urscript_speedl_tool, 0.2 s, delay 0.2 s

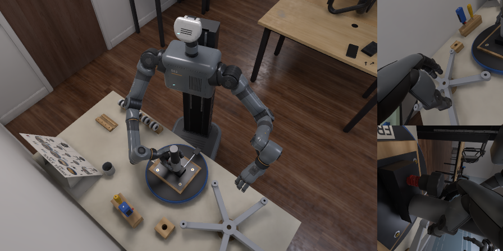R -86 1340 608, 69 58 -44, 53 2 85, 69, tips 16 4 124, 27 89 125, 6 89 125, -16 89 121. L 259 1195 450, 1 100 0, 76 -1 65, 62, tips 17 -8 123, 27 -86 124, 6 -86 125, -16 -86 121. Base. Camera 1516, -1 84 54, 100 1 0

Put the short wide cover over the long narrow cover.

speedl(in_tool([-0.004, 0.002, -0.151, 0.01, 0.00, 0.06]), a=5) # right
rq_move(44) # right
set_thumb([0.000, 0.000, 0.000]) # right
set_index([0.000, 0.000, 0.000]) # right
set_middle([0.000, 0.000, 0.000]) # right
set_ring([0.000, 0.000, 0.000]) # right
speedl(in_tool([0.000, 0.000, 0.000, 0.00, 0.00, 0.00]), a=5) # left
rq_move(90) # left
set_thumb([0.000, 0.000, 0.000]) # left
set_index([0.000, 0.000, 0.000]) # left
set_middle([0.000, 0.000, 0.000]) # left
set_ring([0.000, 0.000, 0.000]) # left
set_base([0.000, 0.000, 0.00])
